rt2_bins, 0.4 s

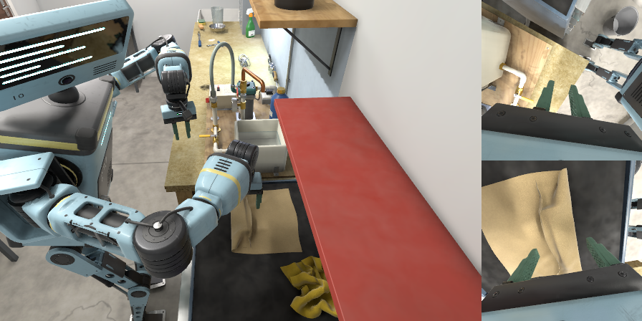R 511 -197 61, -1 0 -100, -99 12 1, 92. L 349 96 141, 0 0 -100, -99 -12 0, 30. Base. Camera 403 -737 746, 14 73 -67, 98 -19 0

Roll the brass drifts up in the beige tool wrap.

0 127 128 127 128 128 128 111 128 128 128 128 128 128 186 128 128 128
